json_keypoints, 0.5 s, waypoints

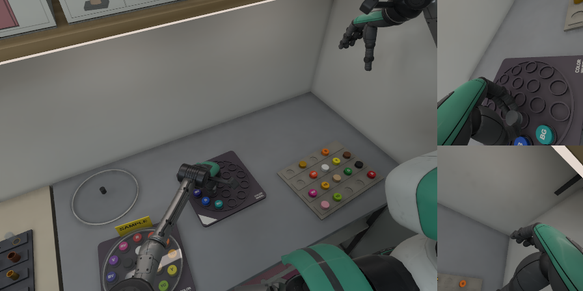R 570 -132 424, 0 0 -100, 100 0 0, 96, tips 15 -12 123, 21 106 124, 4 106 125, -13 107 122, -28 104 102. L 506 292 52, 0 1 -100, -88 47 0, 18, tips 15 -30 124, 24 -62 125, 6 -64 125, -10 -43 56, -22 -41 51. Base. Camera -14 377 821, 66 -14 -73, -24 -97 -3
{"right": {"points": [570.1, -132.4, 543.7, 512.0, -132.4, 423.7, 628.0, -132.5, 423.6], "thumb": [14.9, -12.0, 123.1], "index": [21.1, 105.6, 124.2], "middle": [3.9, 106.3, 125.3], "ring": [-12.6, 106.7, 121.6], "little": [-28.1, 104.4, 102.2]}, "left": {"points": [506.1, 290.9, 172.4, 489.6, 300.7, 52.4, 523.0, 282.7, 52.3], "thumb": [15.4, -30.2, 123.7], "index": [24.1, -62.3, 125.1], "middle": [5.9, -64.1, 124.8], "ring": [-10.0, -42.6, 56.0], "little": [-21.8, -41.4, 50.7]}, "base": [0.0, 0.0, 0.000]}

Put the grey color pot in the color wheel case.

{"right": {"points": [570.0, -132.6, 543.7, 511.9, -132.6, 423.7, 627.9, -132.7, 423.7]}, "left": {"points": [506.0, 292.8, 171.2, 496.2, 299.3, 51.2, 516.6, 288.4, 51.2], "thumb": [16.2, -44.5, 119.2], "index": [22.7, -54.9, 123.0], "middle": [5.7, -56.4, 121.7], "ring": [-10.1, -42.9, 55.9], "little": [-21.4, -41.5, 50.6]}}
